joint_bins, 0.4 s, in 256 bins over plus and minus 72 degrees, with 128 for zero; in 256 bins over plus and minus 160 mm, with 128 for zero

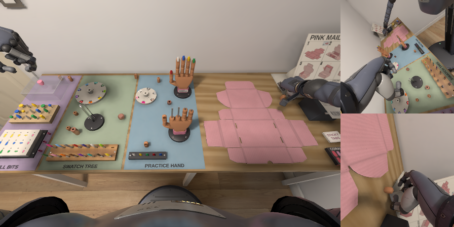R joints 85 65 -120 66 48 -17 17, 618 -607 36, 17 -55 -82, 96 29 0, 15, tips 17 26 106, 17 69 107, 6 44 75, -10 40 66, -21 39 60. L joints 83 77 -58 87 123 -101 -64, 440 409 324, 0 0 -100, -9 100 0, 14, tips 17 -26 106, 17 -68 108, 7 -44 74, -10 -40 66, -21 -39 60. Torso joints 692. Base. Head 0 56. Camera 121 0 590, 56 0 -83, 0 -100 0

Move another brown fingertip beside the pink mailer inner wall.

119 125 133 123 120 132 135 34 128 129 128 128 126 128 128 128 127 128 128 128 128 128 128 128 128 128 128 128 128 128 39 128 128 128 128 128 128 128 128 128 128 128 128 128 128 128 128 128 128 128 128 128
